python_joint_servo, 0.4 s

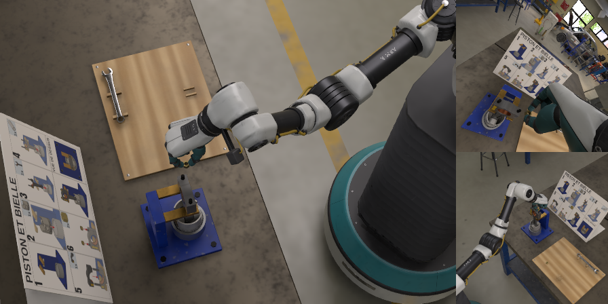R joints 79 10 56 -14 -96 22, 683 -378 269, -1 0 -100, 81 -59 -1, 2, tips 16 35 125, 16 59 126, 6 45 63, -10 43 56, -22 42 51. Torso joints 271. Base. Camera 1172 132 1751, -34 -28 -90, -67 74 3
arm.servo_j([1.378, 0.168, 0.979, -0.238, -1.681, 0.381])
arm.gripper.move(0.002)
arm.move_thumb(0.016, 0.035, 0.125)
arm.move_index(0.016, 0.059, 0.126)
arm.move_middle(0.006, 0.045, 0.063)
arm.move_ring(-0.010, 0.043, 0.056)
arm.move_little(-0.022, 0.042, 0.051)
torso.move(0.271)
base.move(0.000, 0.000, 0.000)

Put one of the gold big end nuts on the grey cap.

arm.servo_j([1.471, 0.062, 0.719, -0.322, -1.532, 0.487])
arm.gripper.move(0.000)
arm.move_thumb(0.017, 0.044, 0.122)
arm.move_index(0.017, 0.050, 0.123)
arm.move_little(-0.021, 0.041, 0.051)
